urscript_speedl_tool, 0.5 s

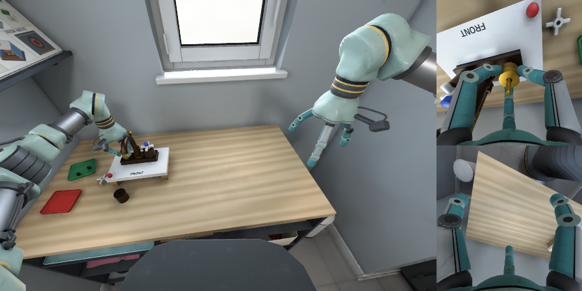R 277 306 332, 0 100 0, -100 0 -1, 142, tips 0 -82 147, 71 41 147, -71 41 147. L -416 508 491, 4 100 1, -92 4 -40, 31, tips 0 24 146, 20 -11 146, -20 -12 146. Base. Camera 627, 0 69 72, 100 0 0

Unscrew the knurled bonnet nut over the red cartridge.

speedl(in_tool([0.000, 0.000, 0.000, 0.00, 0.00, 0.00]), a=5) # right
rq_move(0) # right
set_thumb([0.000, 0.000, 0.000]) # right
set_index([0.000, 0.000, 0.000]) # right
set_middle([0.000, 0.000, 0.000]) # right
speedl(in_tool([-0.001, -0.001, -0.001, 0.01, -0.01, 1.34]), a=5) # left
rq_move(225) # left
set_thumb([0.000, -0.002, -0.001]) # left
set_index([-0.004, 0.004, -0.003]) # left
set_middle([0.006, 0.004, -0.003]) # left
set_base([0.000, 0.000, 0.000])
